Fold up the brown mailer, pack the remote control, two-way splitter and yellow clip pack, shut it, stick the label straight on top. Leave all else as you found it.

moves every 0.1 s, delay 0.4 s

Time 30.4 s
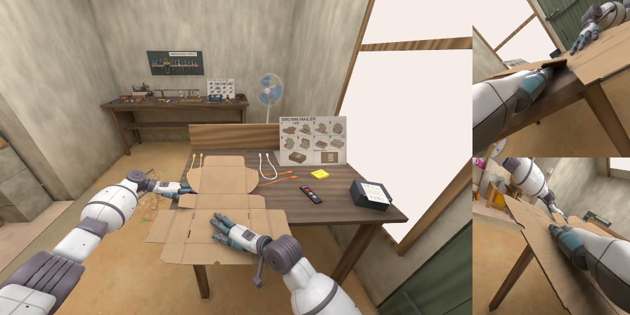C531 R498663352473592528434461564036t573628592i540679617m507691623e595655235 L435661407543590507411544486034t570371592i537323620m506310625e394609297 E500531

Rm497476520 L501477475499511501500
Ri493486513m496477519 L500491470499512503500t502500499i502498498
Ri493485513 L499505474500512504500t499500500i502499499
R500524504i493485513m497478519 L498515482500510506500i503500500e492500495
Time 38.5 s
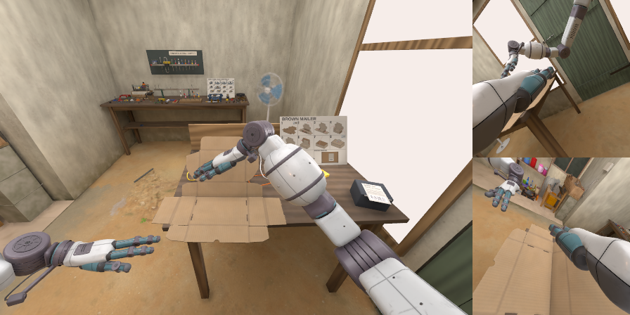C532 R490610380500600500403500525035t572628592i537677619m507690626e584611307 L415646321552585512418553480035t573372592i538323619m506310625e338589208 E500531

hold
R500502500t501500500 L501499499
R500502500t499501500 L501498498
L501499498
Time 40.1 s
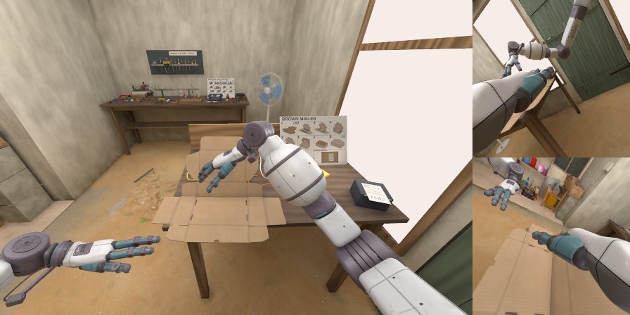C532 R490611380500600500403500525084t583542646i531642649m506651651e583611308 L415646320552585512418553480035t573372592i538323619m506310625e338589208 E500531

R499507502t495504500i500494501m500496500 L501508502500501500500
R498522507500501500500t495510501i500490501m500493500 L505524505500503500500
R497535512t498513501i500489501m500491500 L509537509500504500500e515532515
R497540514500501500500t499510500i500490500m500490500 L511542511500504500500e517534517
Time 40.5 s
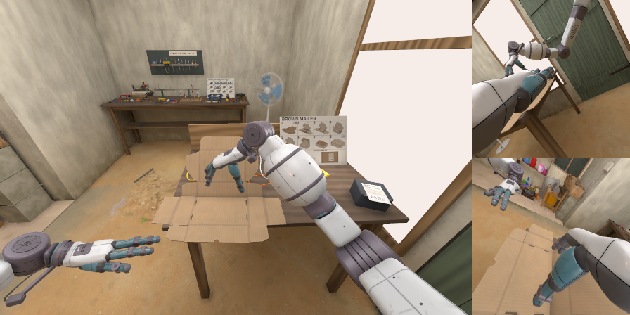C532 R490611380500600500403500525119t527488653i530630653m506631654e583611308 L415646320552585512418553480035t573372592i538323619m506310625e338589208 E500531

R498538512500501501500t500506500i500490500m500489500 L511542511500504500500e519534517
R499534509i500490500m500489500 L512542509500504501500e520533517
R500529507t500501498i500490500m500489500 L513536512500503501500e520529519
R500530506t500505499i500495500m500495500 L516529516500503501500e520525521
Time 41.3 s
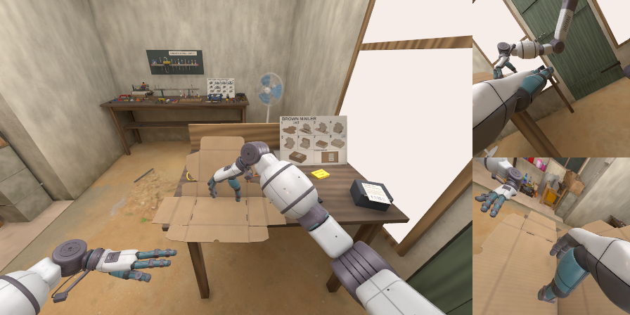C532 R488636388500600499404500527083t522503653i530606655m506608654e580618303 L423674328553585507416553488035t573372592i538323619m506310625e353614222 E500531

R500513500t500509500i500494500m500497500 L517502518
R500514500t500511500i500493500 L509502510
Ri500494500m500497500 L502501504
Rt500510500i500495500
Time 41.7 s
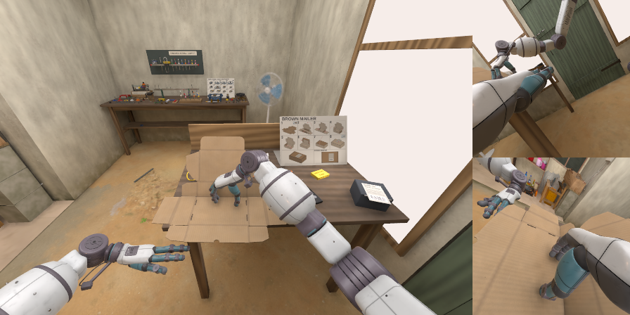C532 R488642389499600500404499527074t521510653i530603655m506605654e580620301 L432678338552585506416553489035t573372592i538323619m506310625e359621232 E500531

Ri500496500
Rt501506500i500497500
Rt501504500i500498500
Ri500499500m500499500 L500501502
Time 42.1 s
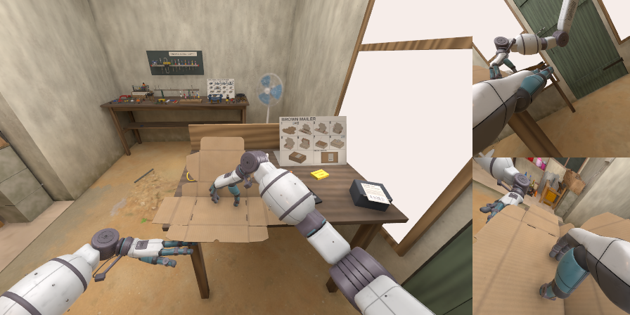C531 R488643390499600500404499527071t521511653i529602655m506603654e580620302 L435679342552585506416553489035t573372592i538323619m506310625e361622234 E500531

Rt500503500
Rt500502500
Ri501500500m500500501 L500501502
hold
Rt500501500 L500499501
L498486496
L497470492500500501500
L497460497500500504500e478474496
L500457506499499506500e480472506
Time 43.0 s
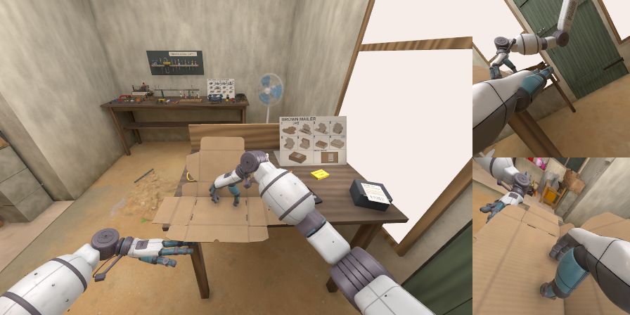C532 R488642390499600500404499527070t521512653i530602654m506603654e580620302 L435678342552585507416553489035t573372592i538323619m506310625e361622234 E500531

L505458516499498507500e486476514
R502514500 L509464523499496508500m500498497
L509471526499495508500m499497496
L508479524499495508500m498497496
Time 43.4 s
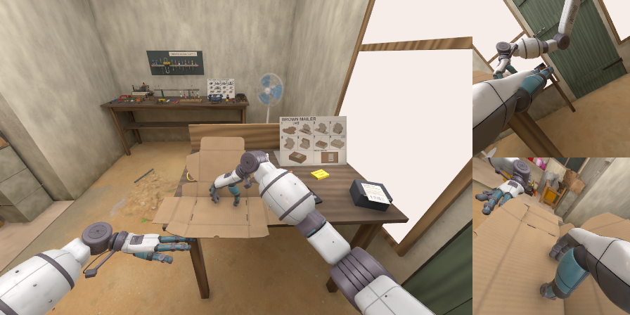C531 R488642390499600500404499527070t521511653i530602654m506602654e580620302 L434663340547588507413547488034t573372592i538323619m506313629e353613233 E500531

L506485519498496509500m497496495
L504489515497496509500m495496495
L503492513497496509500
L503493512498497509500m493497497
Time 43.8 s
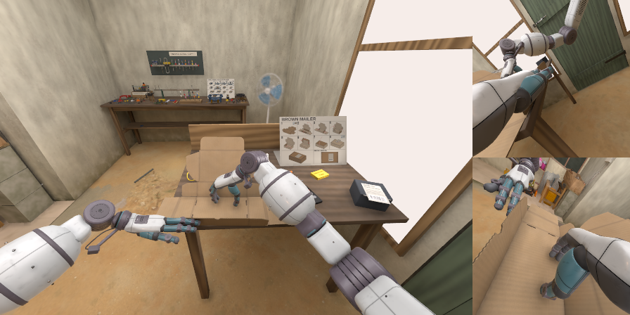C531 R488642390499600501404499527070t521512653i530602654m506603654e580620302 L437649350533594508408534481034t573372592i538323619m510312628e351606242 E500531

L503492510498497510500
L501492509497497510500m492498498
L500493510497497510500
L500493510497498510500m493499499
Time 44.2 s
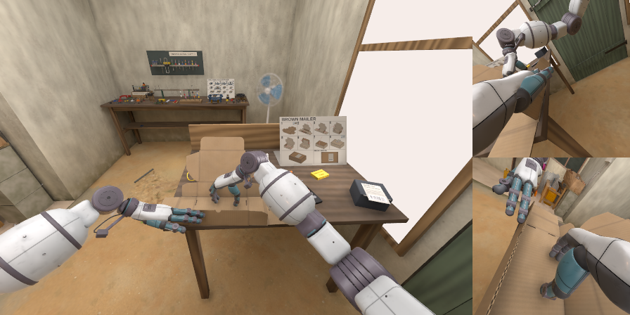C531 R488642390499600501404499527070t521512653i530602654m506603654e580620302 L438646354521598506405522478035t573372592i538323619m510310625e351602249 E500531

L500493510497498510500m493500499
L501494510497498510500m493500499
L500496511497498511500
L499500512497499511500m494500500
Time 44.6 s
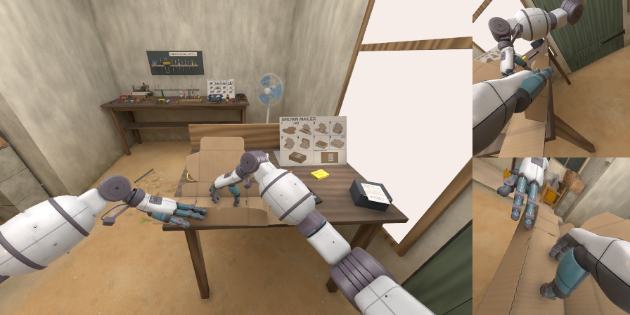C531 R488642390499600501404499527070t521512653i530602654m506603654e580620302 L438641357507600504403507476036t573372592i538323619m507309624e352599257 E500531

L498504513497500510500m495501501
L497509515497500510500m494502502
L495517515496500510500m493503504
L494524514496501511500m490503504
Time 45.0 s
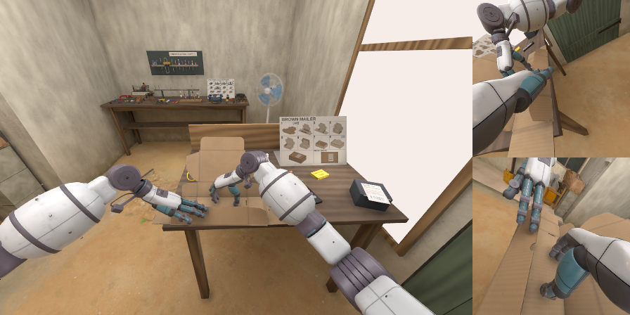C531 R488642390499600501404499527070t521512653i530602654m506603654e580620302 L437639360492600500403492476036t573372592i538323619m506308623e355597265 E500531

L494530511495500511500m489505506
L495532507494498511500m488506508
L497529504494496513500m485510514
L501523503494496513500m484514520
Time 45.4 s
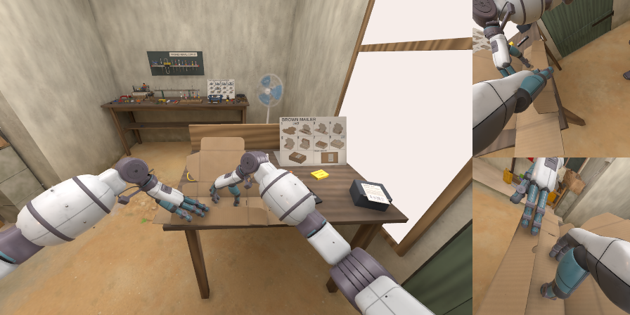C531 R488643390499600501404499527070t520512652i530602654m505603654e580621303 L435640365485599501403485481039t573372592i538323619m513302615e359597271 E500531

L507508502495496509500m483517525
L512494501495496504500m482519527e504495511
L510480501496496503500m483518522
L505469502497496502500m482518518
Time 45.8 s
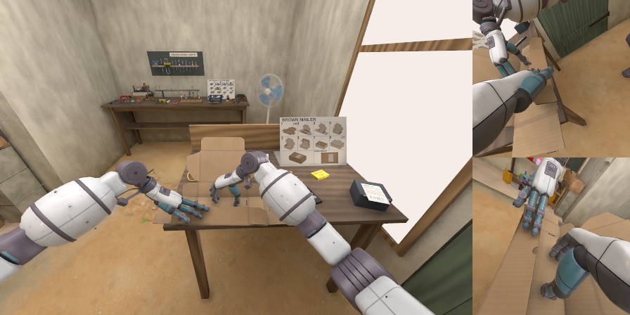C531 R488643390499600501404499527070t520512652i530602654m505603654e580621303 L434643366489599502402490484041t573372592i538323619m514298608e359598270 E500531

L498461500497496502500m486516513
L491462495498497502500m497504502
L478476486499499498500m508493494
L466496475500500494500m510488490
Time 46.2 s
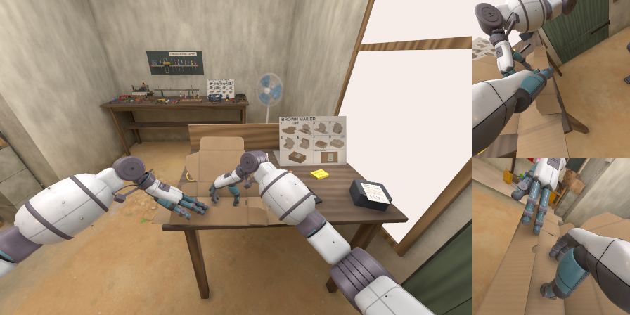C532 R488642390499600501404499527070t521512653i530603654m506603654e580620302 L437633364494600501402494483032t573372592i538323619m498317633e358596270 E500531

L459510469501500491500m510489490
L457517467501501490500
L458520467500501490500e471478445
L458521468500501490500
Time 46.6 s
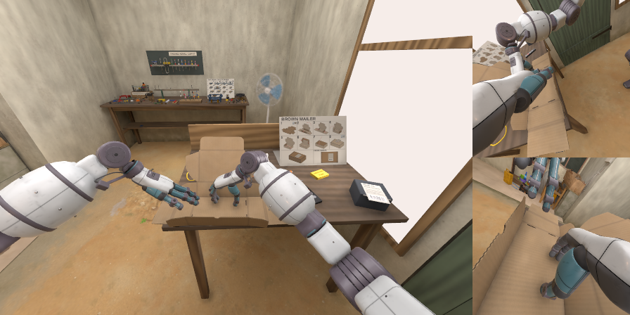C532 R488642390499600501404499526070t521512653i531603654m506603654e579620302 L428622358497600500402497482032t573372592i538323619m500317632e350590262 E500531

L460520470501501491500
L464518473501501492500
L478512484500500495500
L493505496499500498500
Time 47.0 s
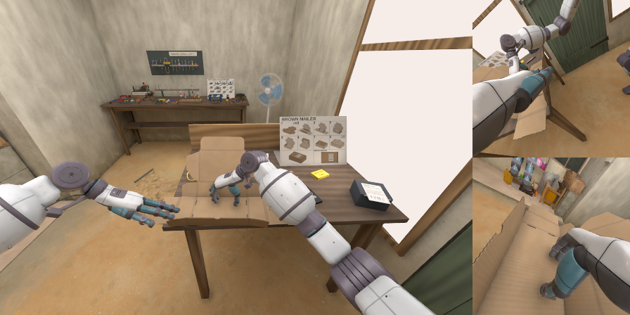C532 R488642390499600501404499526070t521512653i530602654m506603654e580620302 L409630341514599503402514483035t573372592i538323619m506310626e338581238 E500531

L500502502
hold
hold
hold
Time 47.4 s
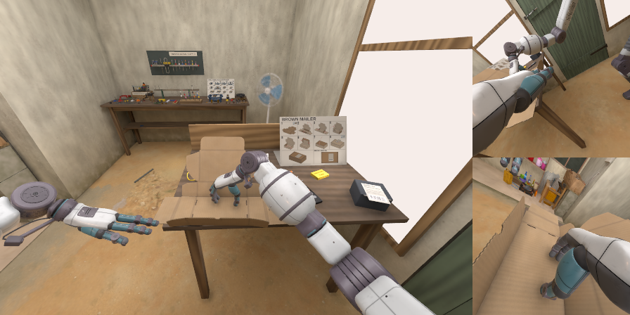C531 R488642390499600501404499527070t521512653i530602654m506603654e580620302 L402633335521598504404521484035t573372592i538323619m506310626e334573227 E500531

hold
L500503501
hold
hold
hold
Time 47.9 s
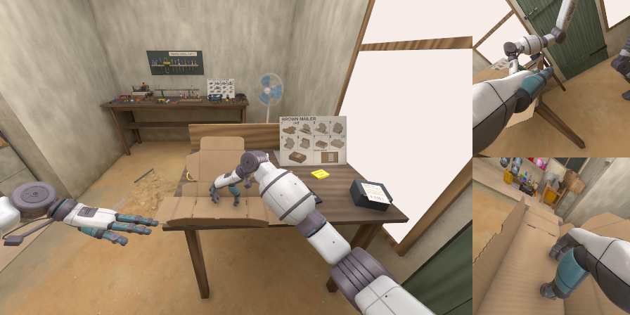C532 R488642390499600501404499526070t521512653i530602654m506603654e580620302 L402633335520598503403521484035t573372592i538323619m506310626e334573228 E500531

L507516505
L514531509
L517537511
L514533514e511526512
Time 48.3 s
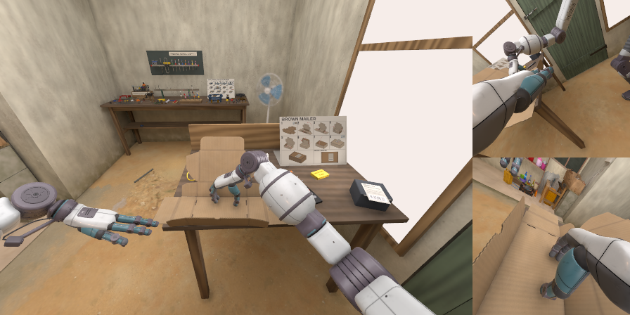C531 R488642390499600501404499526070t521512653i530602654m506603654e580620302 L402634335520598504403520484035t573372592i538323619m506310626e334573228 E500531

L510526519
L506517525500500499500
L502508529500501498500
L499502530501502499500
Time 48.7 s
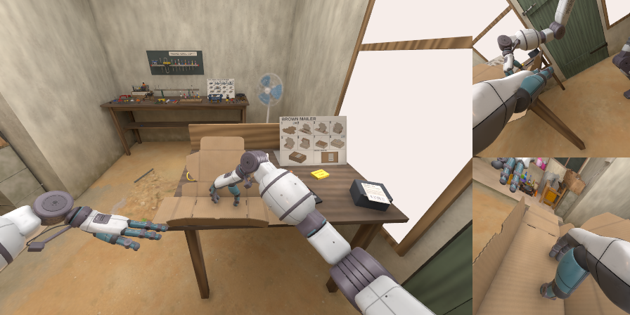C532 R488642390499600501404499526070t521512653i530602654m506603654e580620302 L408647338521598503404521484035t573372592i538323619m506310626e338585232 E500531

L500499531501502499500
L502499530500503499500
L506499530500505499500
L511500529500506500500m498500499e519508533
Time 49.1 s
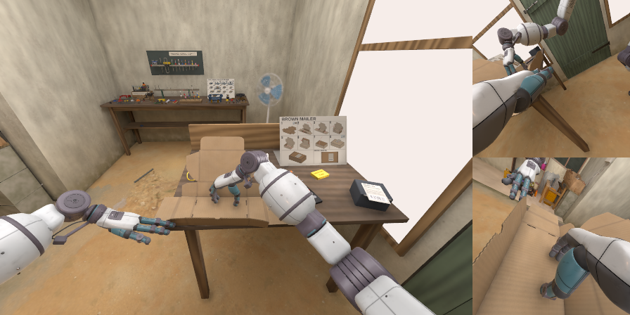C532 R488642390499600501404499526070t521512653i530602654m506603654e580620302 L409651350523597503404523486035t573372592i538323619m507310626e344595242 E500531

L517500527500506501500m497500499
L520499524500506501500
L523500519499505501500m497500500
L525500516499504500500
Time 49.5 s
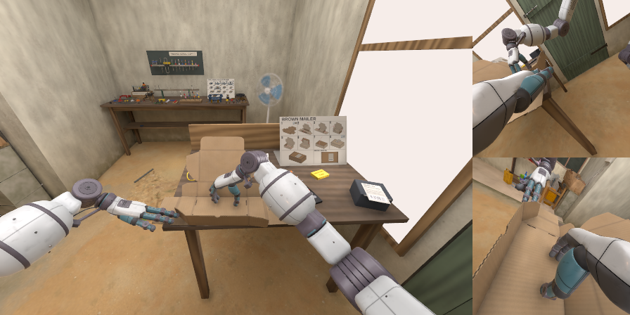C532 R488642390499600501404499527070t521512653i530602654m506603654e580620302 L412651362525597502403525493035t573372592i538323619m508311626e353601255 E500531

L527501512500504500500
L527502507500503501500
L524502503500503501500m500499500
L521503500500503500500m501499499
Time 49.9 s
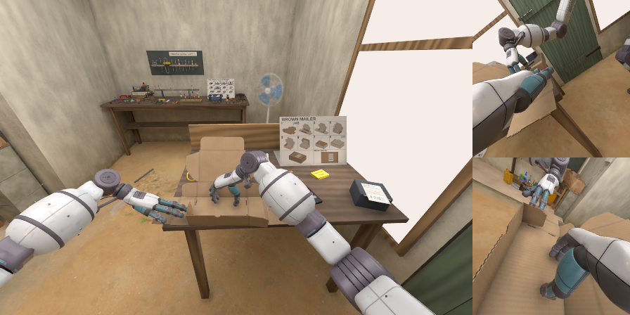C532 R488642390499600501404499526070t521512653i530602654m506603654e580620302 L423650371525597499403525502034t573372592i538323619m505312627e361604267 E500531

L518504496e502502500
L514506492500501500500m501500500
L510507489
L509507489i500499499
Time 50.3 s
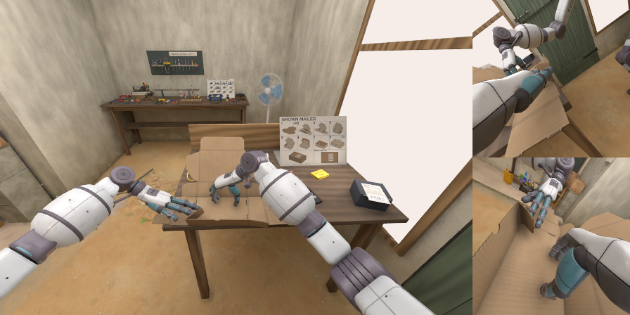C532 R488642390499600501404499526070t521512653i530602654m506603654e580620302 L432650371524597498403524506035t573372592i538323620m505311626e366606272 E500531

L505504494
L501502500
L492499510
L483495517
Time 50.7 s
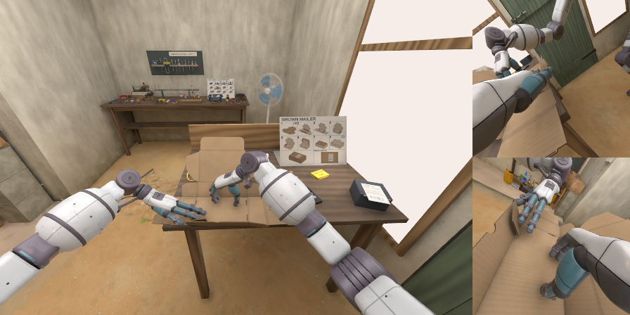C531 R488643390499600501404499527070t521512653i530602654m506603654e580620302 L437652367524597498403524507035t573372592i537323619m506310626e365607269 E500531

L475495514500499500500
L472497506500497500500i501501501
L470499497500496501500
L472498491500496501500e482491483
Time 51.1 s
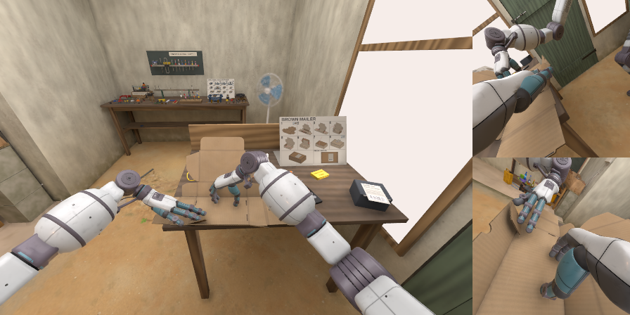C532 R488643390499600501404499526070t521512653i530602654m506603654e580620302 L432650370525597498403525507036t573372592i537322619m506310626e365606271 E500531

L476491491500497500500e482488484
L481482494
L494477499499499497500
L508480502499500493500
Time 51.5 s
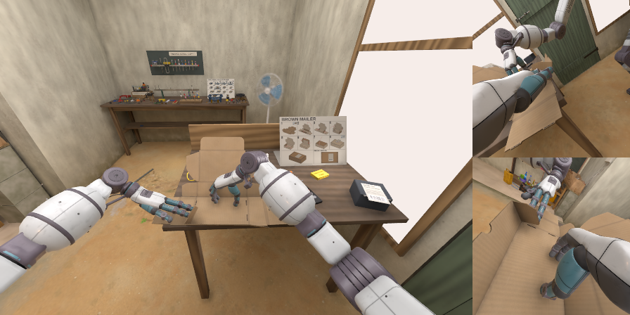C531 R488643390499600501404499526070t521512653i530602654m506603654e580620302 L420649368524597500403524502035t573372592i538323620m506310626e360603266 E500531

L523491504499500489500
L533502505499500486500
L537510505500500486500
L533513505500500487500e516521502
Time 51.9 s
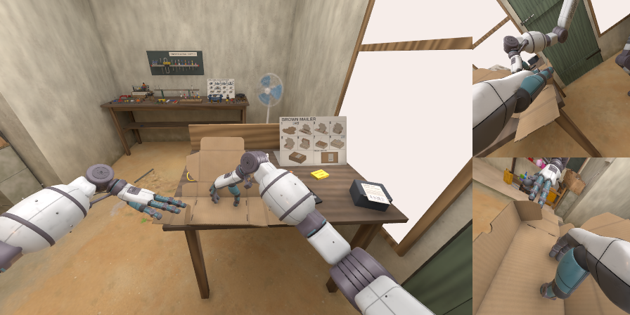C531 R488643390499600501404499527070t521512653i530602654m506603654e580620302 L419640366529596500404529501035t573372592i538323620m506310626e356600263 E500531

L520518504500500492500
L507522504
L500520508500500501500
L499515512
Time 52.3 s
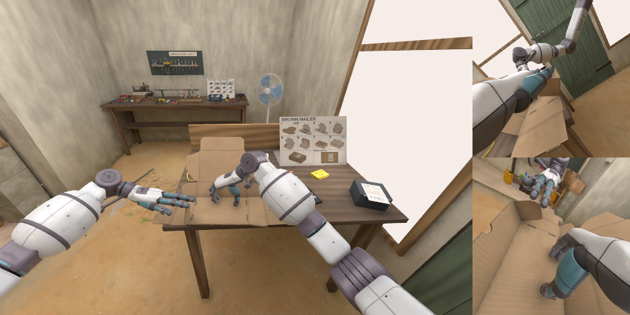C532 R488642390499600501404499526070t521512653i530602654m506603654e580620302 L435642368549587500413549501035t573372592i538323620m506310626e363609265 E500531

L498514515500500502500i500502503
L499515515i500503504
L499516515500500503500i501504506
L500514513i503505507
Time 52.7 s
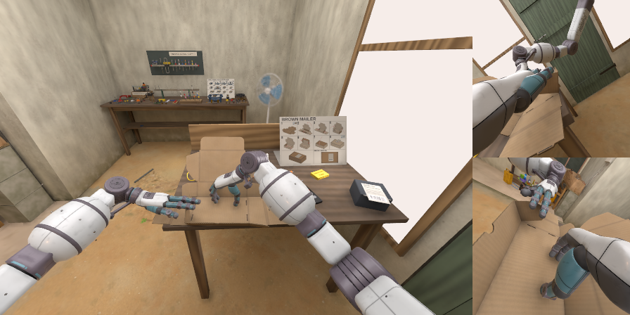C531 R488642390499600501404499527070t521512653i530602654m506603654e580620302 L435648371550587500413550500037t573372592i537320615m506310626e367612267 E500531

L502500505
L501484498501501502500i505508510
L492475501502501504500i504507508e487485500
L481475510502501507500i501505505
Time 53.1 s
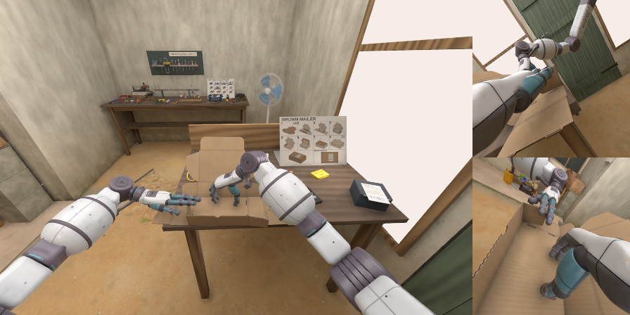C531 R488642390499600501404499527070t521512653i530602654m506603654e580620302 L435651377550587499413550499038t573372592i535316611m506310626e372613273 E500531

L470481522501500511500i499500500
L462489529500500514500i499498498
L459491533500500515500i499497497
L462493531499500514500
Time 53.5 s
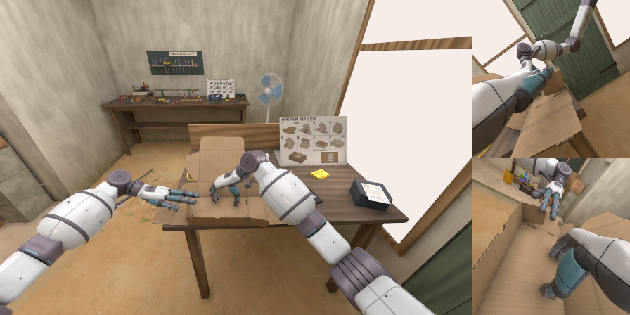C531 R488642390499600501404499527070t521512653i530602654m506603654e580620302 L431642378545589500411545501034t573372592i539325622m506310626e368607274 E500531

L476496519499500510500
L491499508
L499502502
hold
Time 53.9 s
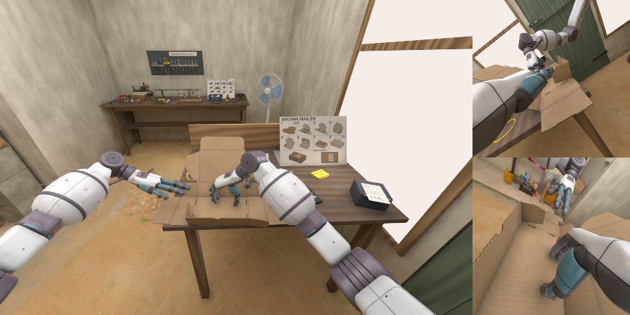C532 R488642390499600501404499526070t521512653i530602654m506603654e580620302 L412637391525597499403525500035t573372592i538323620m506311626e370597285 E500531

hold
hold
L501502502
L501502503
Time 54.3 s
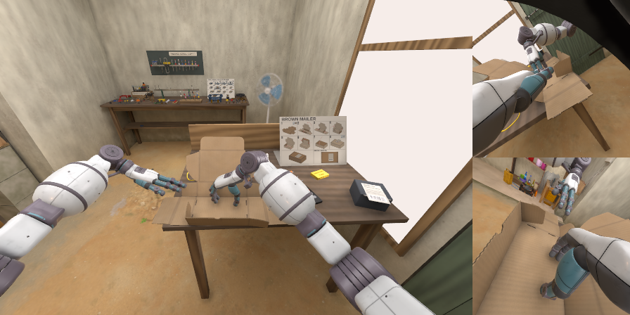C532 R488642390499600501404499526070t521512653i530602654m506603654e580620302 L411637391523597500403523500035t573372592i538323619m506311626e370595287 E500531

hold
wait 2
L483499514500500506500e502485512
L466496528500500512500
L465499538500500513500
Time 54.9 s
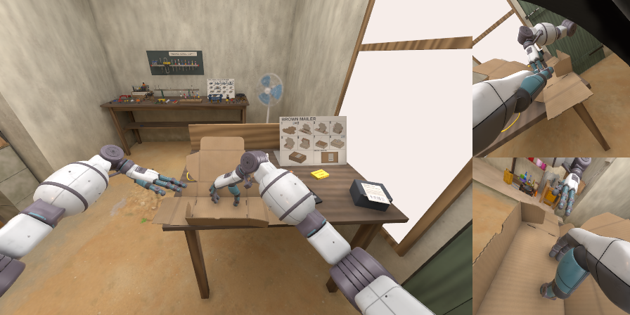C532 R488642390499600501404499526070t521512653i530602654m506603654e580620302 L411637391523597500403523500035t573372592i538323619m506311626e370595287 E500531

L475508540500500511500
L487512534500500507500
L496514527500500504500
L501516524
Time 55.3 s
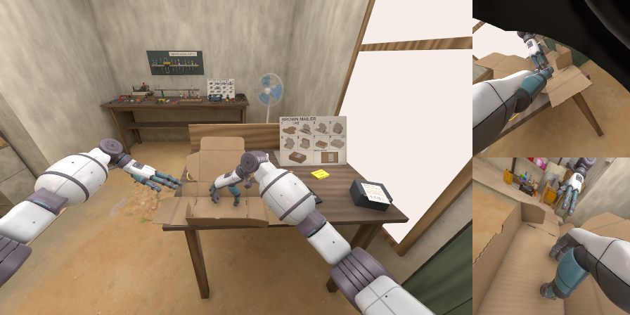C531 R488642390499600501404499527070t521512653i530602654m506603654e580620302 L400636401511599500401511501035t573372592i538323619m506311626e375586297 E500531

L504516522501500502500
L508514517e548473530
L507510510e547471526
L504505505e529481515
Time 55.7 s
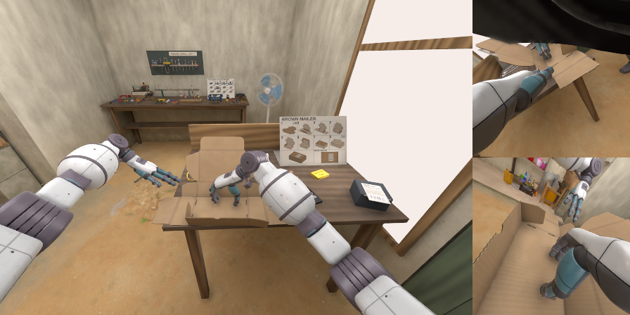C531 R488642390499600501404499527070t521512653i530602654m506603654e580620302 L397641413505600499400505501035t573372592i538323619m506311626e392577312 E500531

Le511494504
L499502502
hold
hold
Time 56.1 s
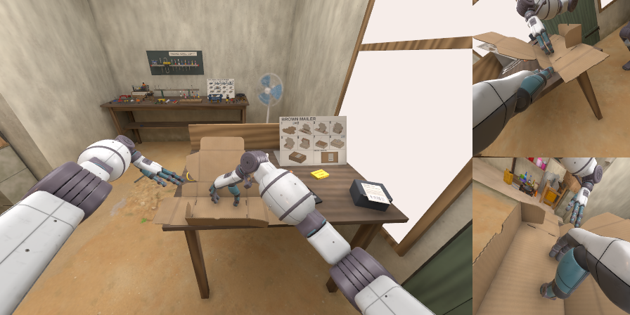C532 R488642390499600501404499526070t521512653i530603654m506603654e579620302 L399645416504600500400504501035t573372592i538323619m506311626e409567323 E500531

hold
hold
R502513499 L500502501 B501501500
R502513498 L501502500 B502501500
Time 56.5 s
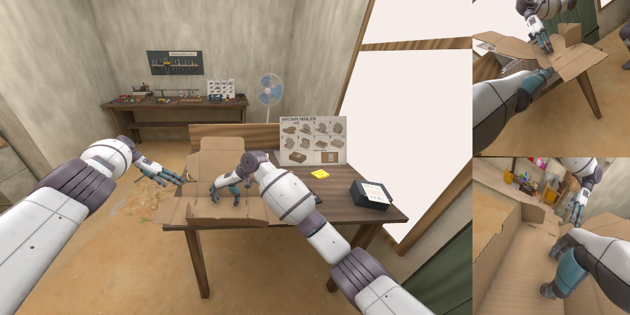C532 R488642390499600501404499526070t521512653i530602654m506603654e580620302 L399645417504600500400504501035t573372592i538323619m506311626e410566323 E500531

R502513498 B502500500
hold
hold
R500501501500500500500
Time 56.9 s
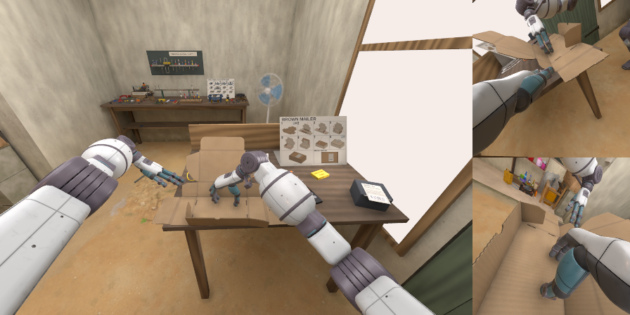C531 R488642389499600501404499527070t521511653i530602654m506602654e580621302 L399645416504600500400504501035t573372592i538323619m506311626e412565324 E500531

R500501500 B501500500
R501502497 B504501500
R503502493i500501501m500501500 B507503500
R504502491t501500501 B510504500
R503502489 B511504500
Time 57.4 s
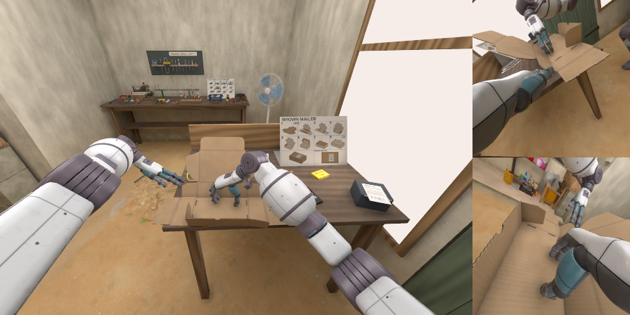C532 R488642388499600501404499526069t521513653i530602654m506603655e581621301 L399645416504600500400504501035t573372592i538323619m506311626e413564324 E500531

R504502489i499500500 B512504500
R504502489i499500499 B511504500
R504502491 B509503500
R503502493 B506502500
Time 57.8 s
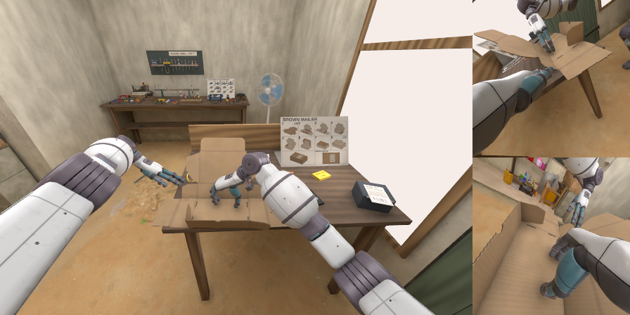C532 R489642385499600501404499526071t521512653i530603655m506604655e583622298 L399645416504600500400504501035t573372592i538323619m506311626e413564324 E500531

hold
hold
Rt499501500
Rm500499500
